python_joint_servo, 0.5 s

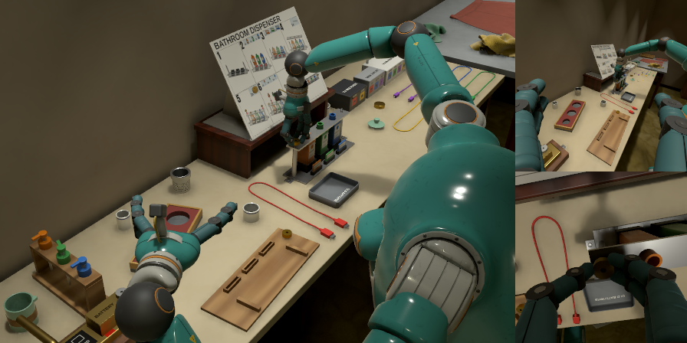R joints 110 90 -113 83 -70 68 -60, 484 -504 132, 0 -1 -100, -37 -93 1, 16, tips 0 -16 145, 12 16 146, -12 18 147. L joints 31 61 26 109 -48 71 -125, 427 258 422, 28 -96 -7, -96 -29 5, 126, tips 0 75 145, 12 -74 147, -12 -74 147. Torso joints 451. Base. Camera 50 902 969, 31 -78 -54, -93 -37 0
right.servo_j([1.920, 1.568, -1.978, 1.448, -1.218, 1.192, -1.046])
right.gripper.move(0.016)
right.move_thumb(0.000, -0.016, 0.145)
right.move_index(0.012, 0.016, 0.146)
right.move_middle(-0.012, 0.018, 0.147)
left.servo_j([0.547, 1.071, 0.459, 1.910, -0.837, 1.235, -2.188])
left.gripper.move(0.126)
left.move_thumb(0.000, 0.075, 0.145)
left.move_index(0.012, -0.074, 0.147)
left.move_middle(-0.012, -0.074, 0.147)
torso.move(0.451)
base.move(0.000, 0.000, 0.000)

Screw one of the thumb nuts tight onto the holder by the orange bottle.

right.servo_j([1.973, 1.539, -2.066, 1.420, -1.175, 1.184, 0.048])
right.gripper.move(0.001)
right.move_thumb(0.000, -0.008, 0.142)
right.move_index(0.012, 0.009, 0.144)
right.move_middle(-0.012, 0.009, 0.144)
left.servo_j([0.545, 1.069, 0.458, 1.909, -0.837, 1.236, -2.190])
